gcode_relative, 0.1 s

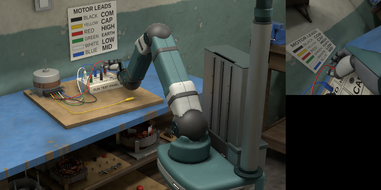R 114 -727 105, 62 -78 -4, -78 -62 0, 17, tips 15 31 124, 24 63 126, 6 63 126. Base. Camera 706 1190 760, -35 -86 -37, -93 38 0

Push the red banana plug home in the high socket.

G91 G1 X0.0 Y0.0 Z0.0 A0.0 B0.0 C0.0 S7.1
M100 (thumb) 0.0 1.0 0.0
M100 (index) 0.0 -0.9 0.1
M100 (middle) 0.0 -1.7 0.1
